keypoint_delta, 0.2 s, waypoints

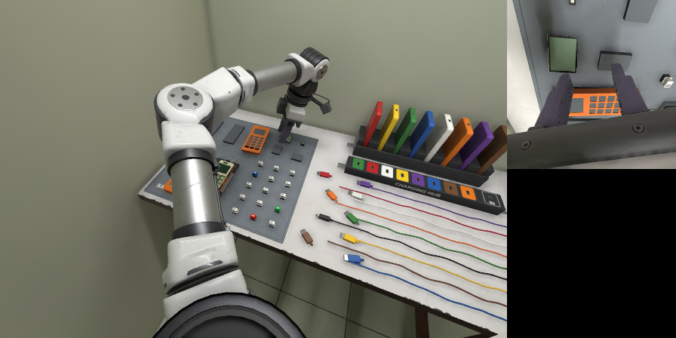R 90 469 582, -24 97 1, -5 -1 -100, 44. Base. Camera 514, 0 74 68, 100 0 0

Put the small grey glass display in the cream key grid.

R525509510508496516478497521 B500500500
